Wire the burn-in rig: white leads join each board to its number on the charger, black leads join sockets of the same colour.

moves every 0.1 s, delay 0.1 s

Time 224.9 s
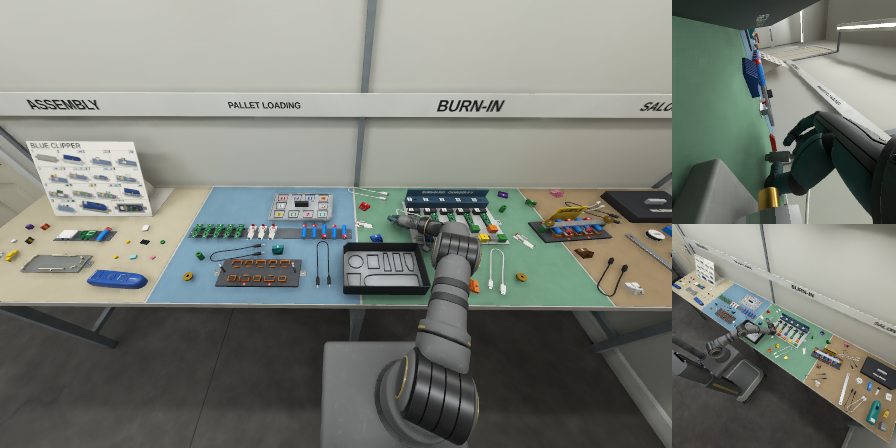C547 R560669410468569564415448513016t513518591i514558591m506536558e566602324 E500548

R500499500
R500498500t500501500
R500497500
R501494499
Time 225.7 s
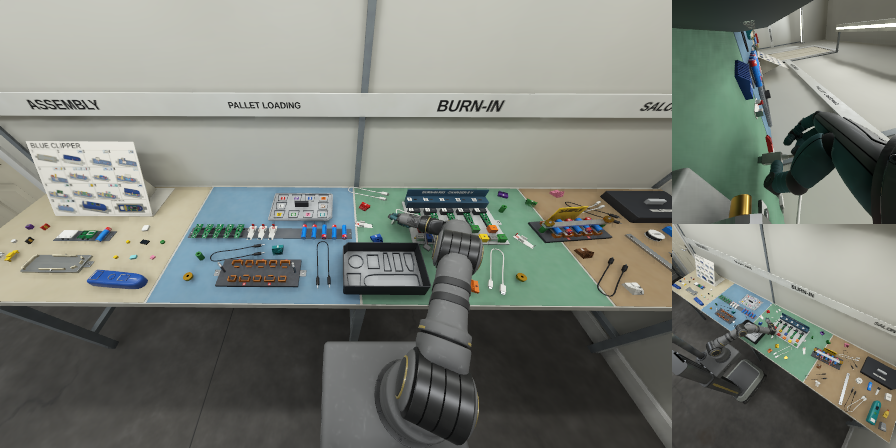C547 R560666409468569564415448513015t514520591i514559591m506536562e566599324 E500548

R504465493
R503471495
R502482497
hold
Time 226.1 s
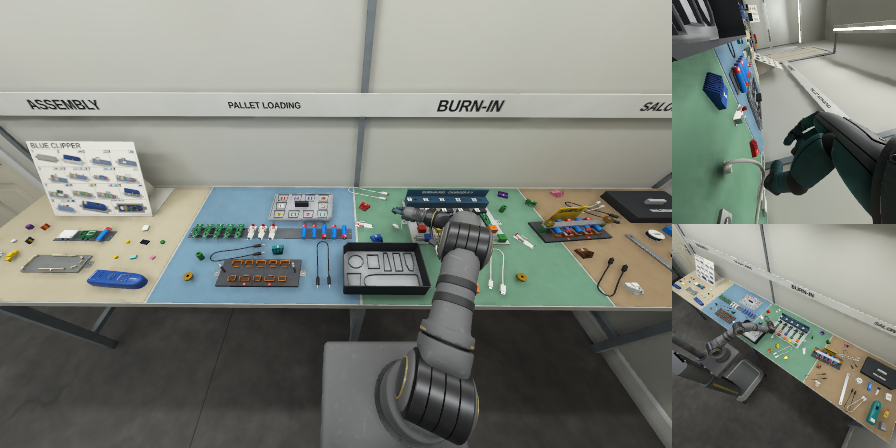C547 R561655407468569565415449513015t514520591i514559591m506536562e565590322 E500548

hold
hold
R496498499495505501500
R492496498489511503500
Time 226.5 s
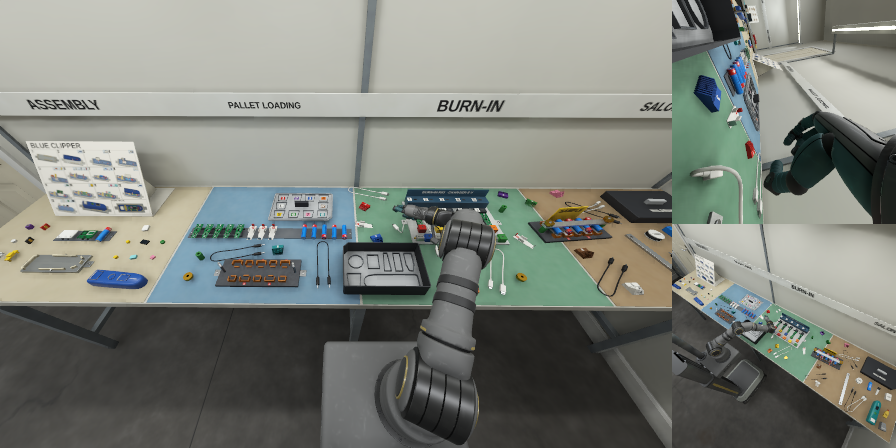C547 R562653407468570564415448514015t514520591i514559591m506536562e565589321 E500548

R489494497485515505500
R489495496484516505500
R490495496485516506500
R490495496486517506500
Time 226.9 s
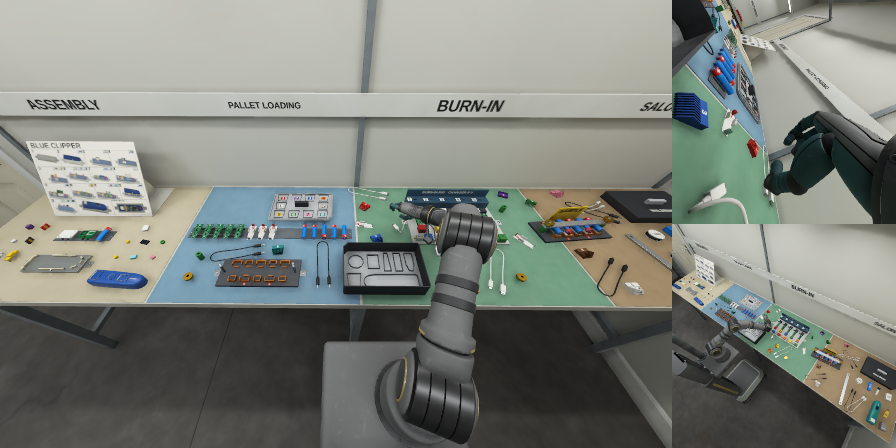C547 R558652405475579556423448537015t514520591i514559591m506536562e560581319 E500548

R490494497486517507500
R490494497486517507500
R490494497487517508500
R491495496488518508500
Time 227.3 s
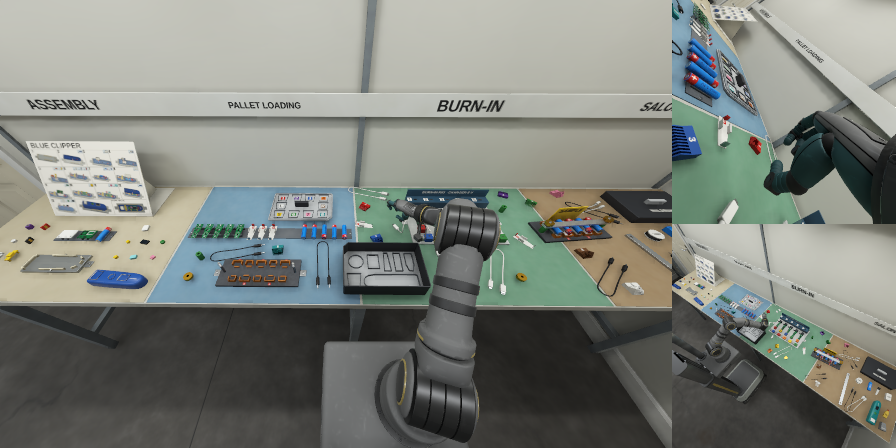C547 R555650404478586547438451561015t514520591i514559591m506536562e556573316 E500548

R490495496488518508500
R491495497488518508500
R490495497489518509500
R491496497490518509500
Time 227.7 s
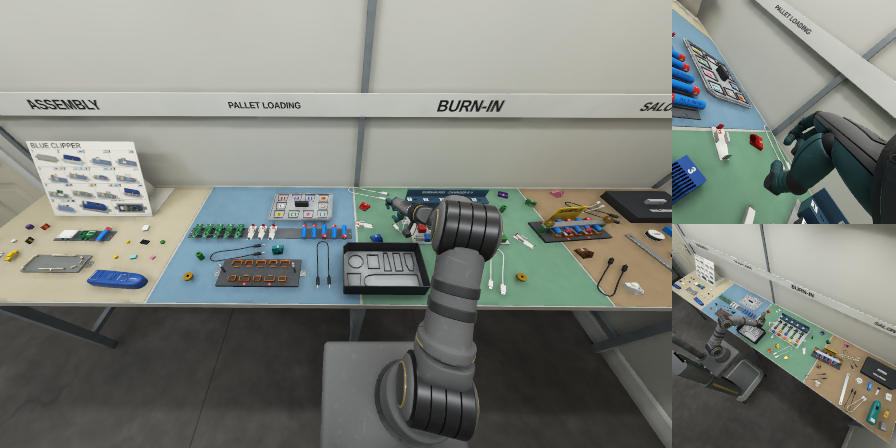C547 R551649402479590539458456579015t514520591i514559591m506536562e551567312 E500548

R491496497490518509500
R491495497490518509500
R491495497491518509500
R491495496491519509500
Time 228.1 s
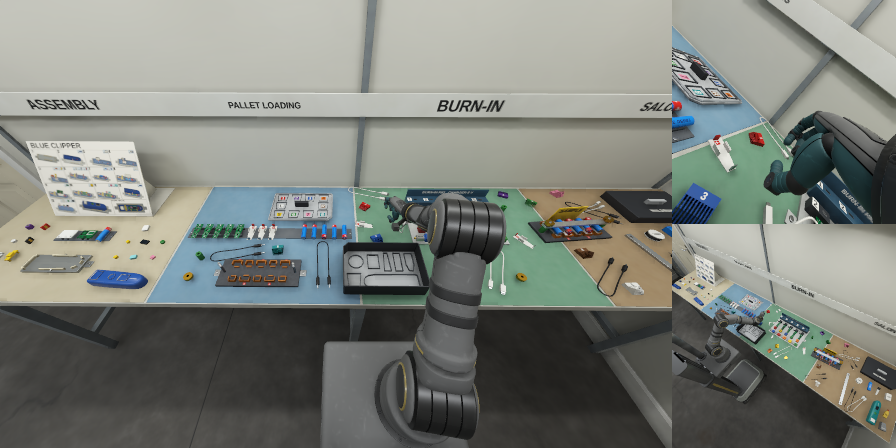C547 R548647401477592533482463591015t514520591i514559591m506536562e548563308 E500548

R491496496491519509500
R491496496492520509500
R491496496493520509500
R491496496493520509500
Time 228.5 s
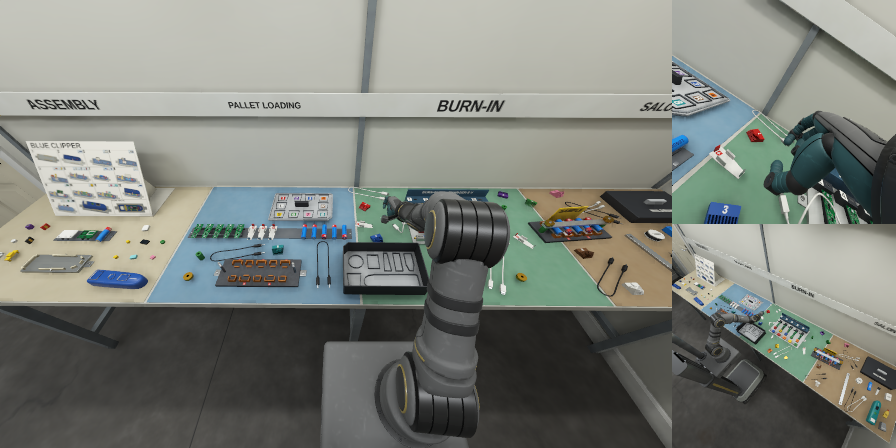C547 R544646399473592529509472596015t514520591i514559591m506536562e545559304 E500548

R491495496493520508500
R491495496493520508500
R490495496494520508500
R491496496495521508500
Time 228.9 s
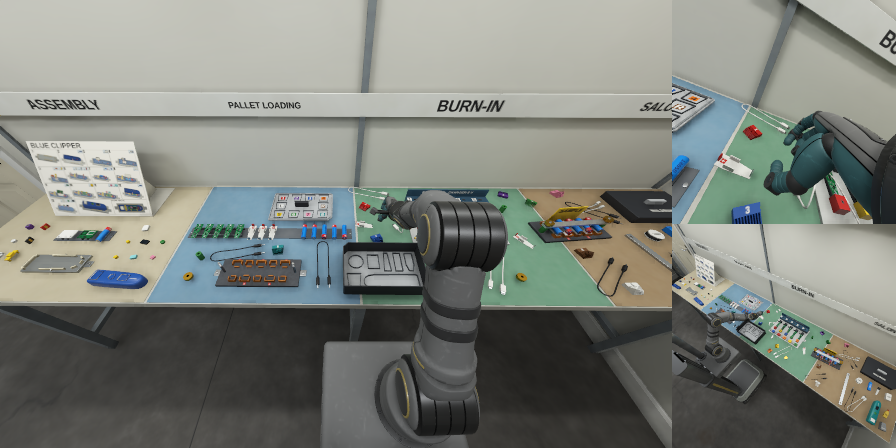C547 R541644398471591528535483592015t514520591i514559591m506536562e541557301 E500548

R490496496496521507500
R490496496496521507500
R490496496496521507500
R491495496497522506500
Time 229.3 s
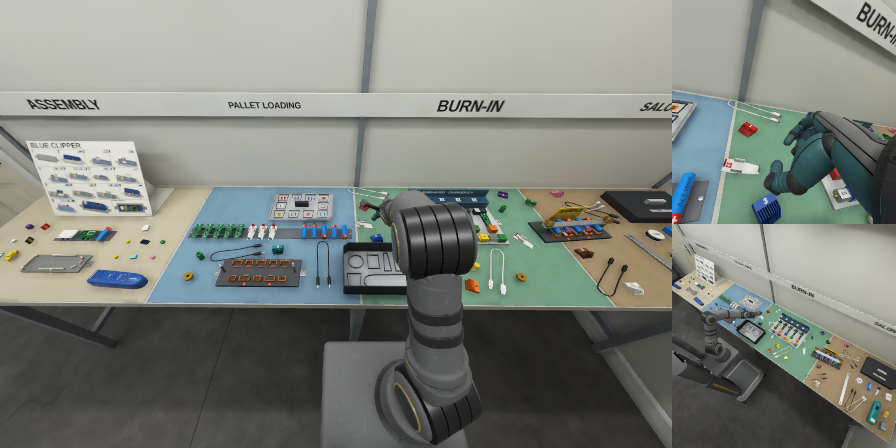C547 R537643396470590531559492581015t514520591i514559591m506536562e531556298 E500548

R490495495498522505500
R489495495499522505500
R489495495499522505500
R487494495500522504500
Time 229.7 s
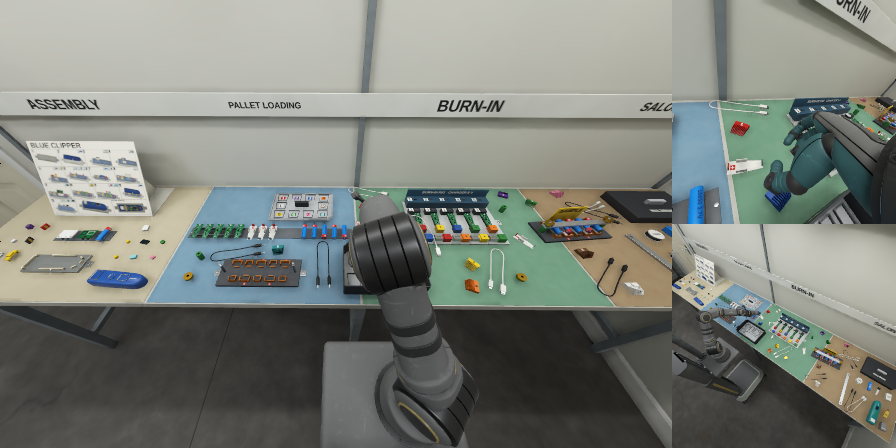C547 R534641395472589537579499562015t514520591i514559591m506536562e518558295 E500548

R478490491500518503500
R467486486501512501500
R458482482500506500500
R455481481500503500500
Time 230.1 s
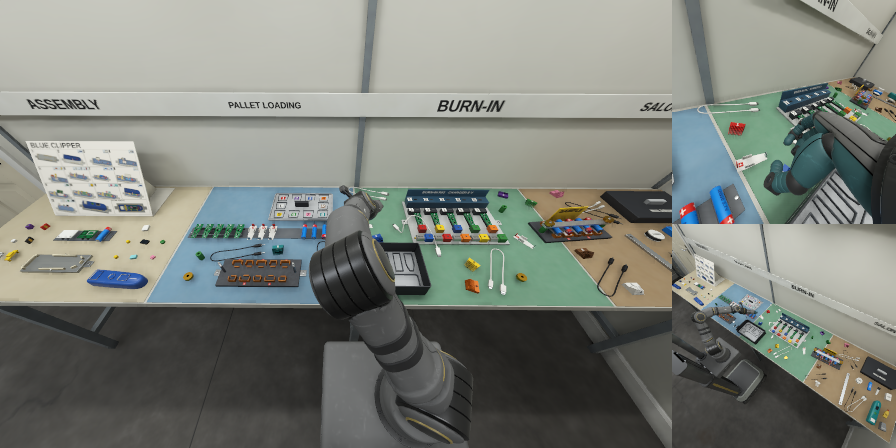C547 R525637391477588542590502545015t514520591i514559591m506536562e506562289 E500548

R460482483e492496476
R469486487500500500500
R482492492
hold
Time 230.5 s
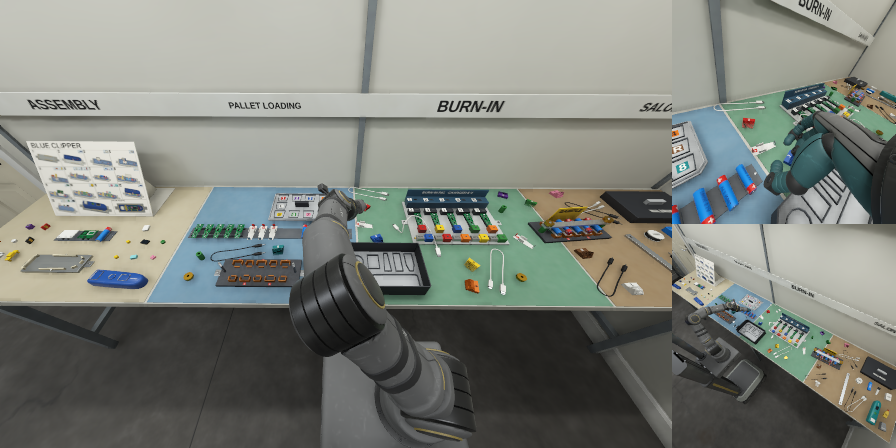C547 R512632385478588542590502543015t514520591i514559591m506536562e502561280 E500548

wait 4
R501500501
hold
hold
R502500501
hold
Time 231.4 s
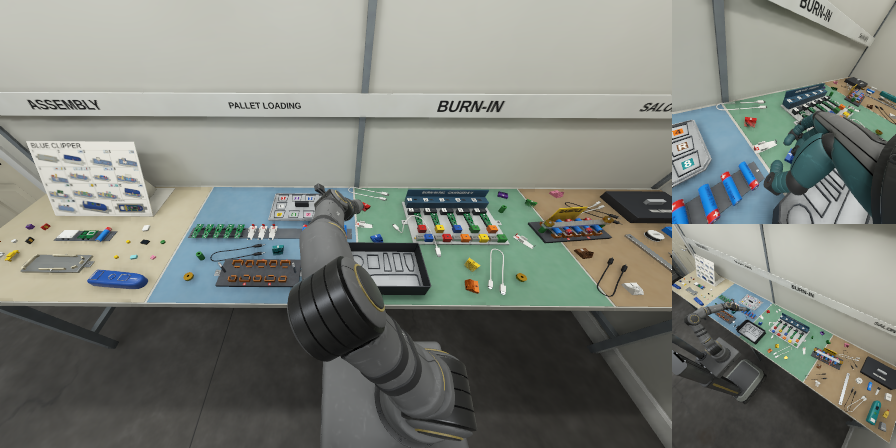C547 R510631385478588542590502543015t514520591i514559591m506536562e501561279 E500548

hold
hold
B501497500
B503488500
B505474500
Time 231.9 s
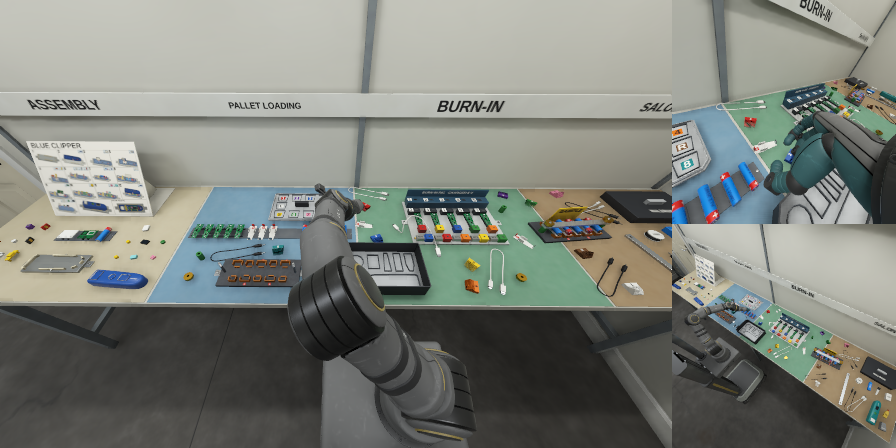C547 R511631385478588542590502543015t514520591i514559591m506536562e502561280 E500548

B508460499
B510449499
B512442499
B513439500
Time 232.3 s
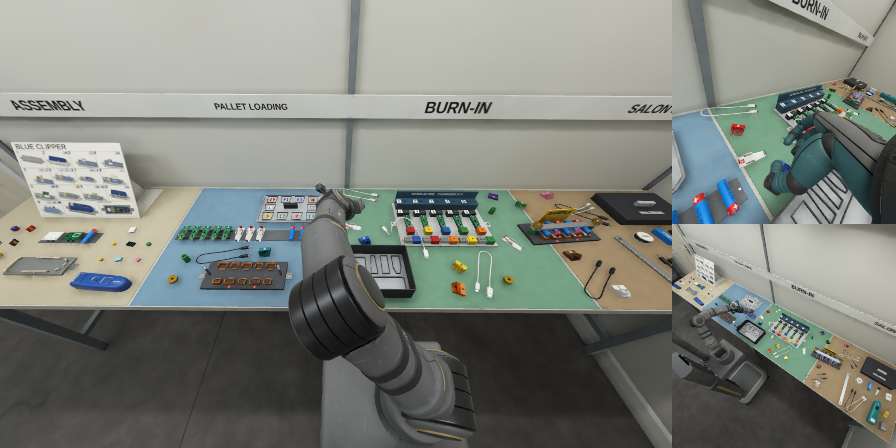C547 R511631385478588542590502543015t514520591i514559591m506536562e502561280 E500548

B513438500
B512440499
B511446499
B509456499
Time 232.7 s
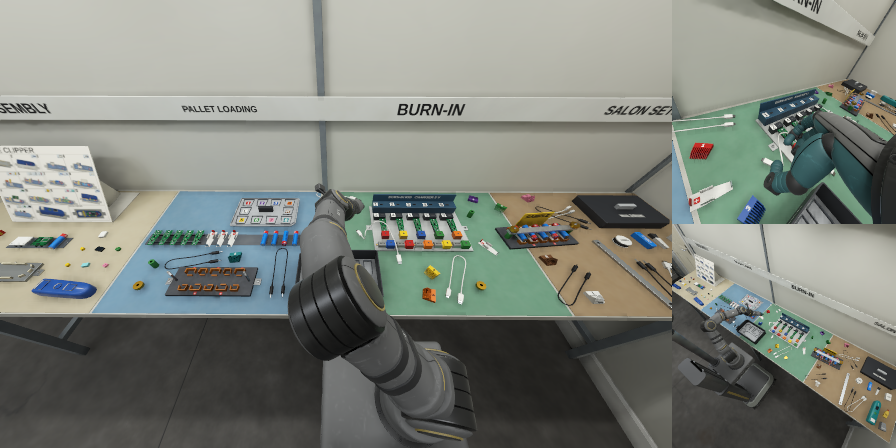C547 R511632385478588542590502543015t514520591i514559591m506536562e501561279 E500548

B507468500
B504482500
hold
hold
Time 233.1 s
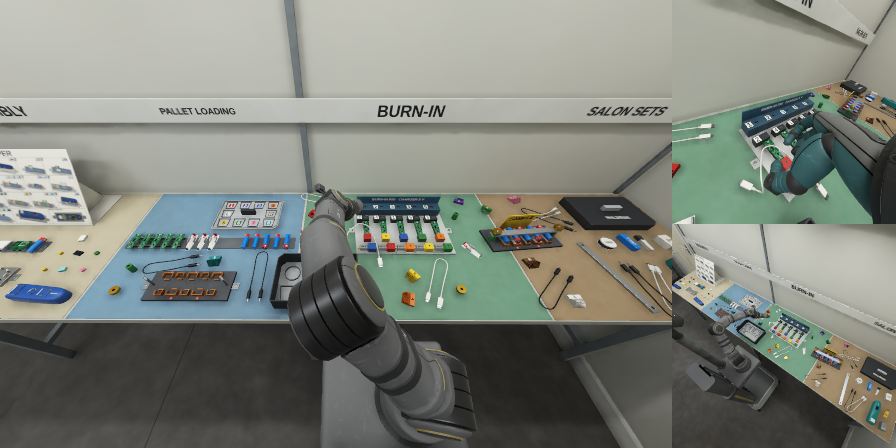C547 R510632385478588542590502543015t514520591i514559591m506536562e500561279 E500548

hold
hold
hold
R501508500
